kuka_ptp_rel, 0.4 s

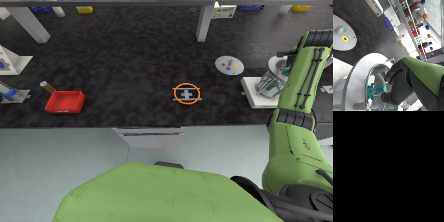R joints 51 31 67 -77 -9, 657 -518 1009, -5 -43 -90, 96 -27 7, 29, tips 15 25 124, 24 69 126, 6 68 125, -10 40 65. Torso joints 687. Base. Camera 115 8 1424, 48 6 -87, 13 -99 0

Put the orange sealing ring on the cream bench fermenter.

PTP_REL {A1 5.62, A2 0.31, A3 0.79, A4 -5.47, A5 -3.08}
SET_ring({ring_x 0.0, ring_y -0.2, ring_z 1.3})
